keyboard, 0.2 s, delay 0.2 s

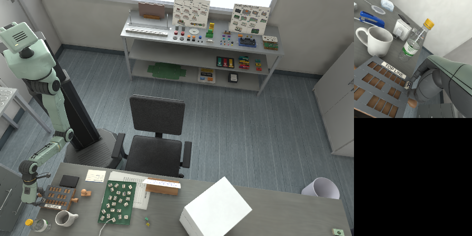R -773 1425 307, 0 100 4, -17 4 -99, 12, tips 19 34 148, 21 78 150, 9 53 81, -14 50 71. Base. Camera 1500, 4 84 55, 100 -5 0

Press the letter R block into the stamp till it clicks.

> f5 w5 z2 ring 0 -1 1
